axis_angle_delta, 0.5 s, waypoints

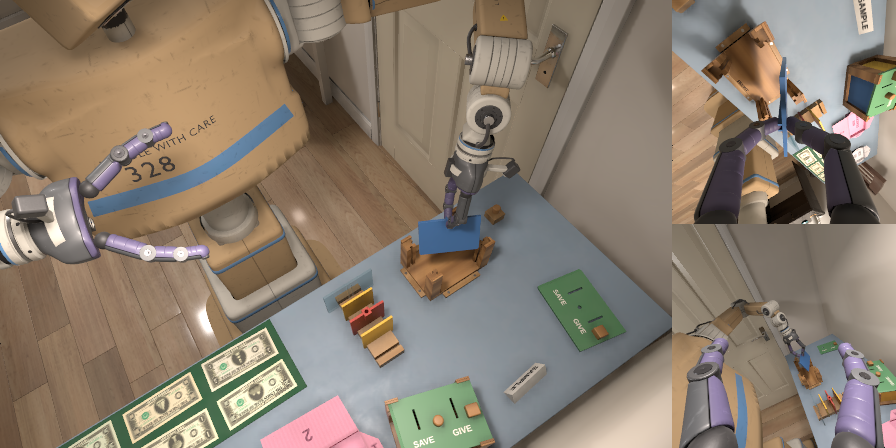R 280 -29 1349, 15 98 -14, 89 -20 -40, 126, tips 0 -74 146, 0 74 147. L 322 358 987, 15 -31 -94, 86 -43 28, 3, tips 0 8 145, 0 -11 146. Base. Camera 656 15 1770, -49 17 -86, 50 86 -11

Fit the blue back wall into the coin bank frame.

right position: 0.0 0.0 0.0; rotation: 0.56 -0.49 -0.67 0.1
left position: 0.0 0.9 -1.1; rotation: -0.08 -0.26 0.96 27.8; gripper: 0.0; thumb: 0.0 -2.0 -1.2; index: 0.0 3.1 -1.8
base: 0.0 0.0 -0.1
